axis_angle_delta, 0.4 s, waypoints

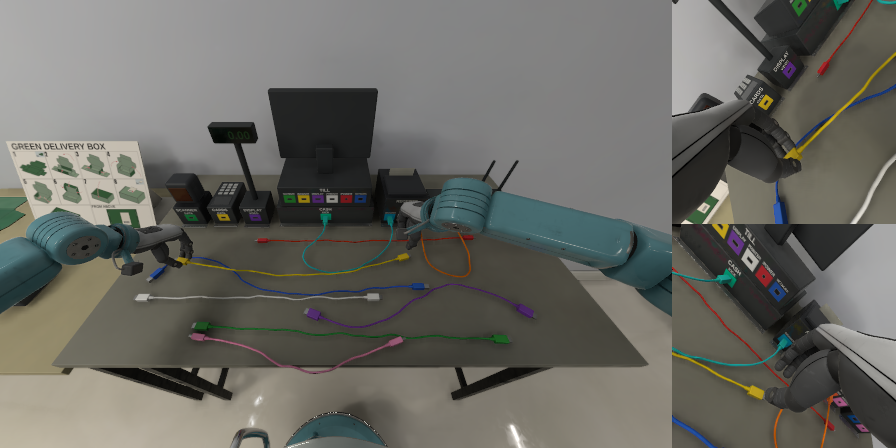R 507 -174 99, 1 -4 -100, 100 9 0, 26, tips 15 26 124, 21 67 126, 4 67 125. L 481 388 52, 1 4 -100, -96 27 0, 11, tips 16 -33 125, 22 -59 125, 4 -58 126. Base. Head 0 46. Camera 148 0 518, 70 0 -72, 0 -100 0

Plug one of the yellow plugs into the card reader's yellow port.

right position: 0.0 -0.2 -0.2; rotation: -0.01 0.16 -0.99 1.9; gripper: 2.6; thumb: 0.0 0.0 0.0; index: 0.0 0.0 0.0; middle: 0.0 0.0 0.0
left position: -0.1 0.8 0.1; rotation: 0.05 -0.06 -1.00 0.4; gripper: 0.0; thumb: 0.2 -2.2 -0.8; index: -0.2 1.3 -0.5; middle: 0.1 0.9 -0.4
head: 0.1 0.0
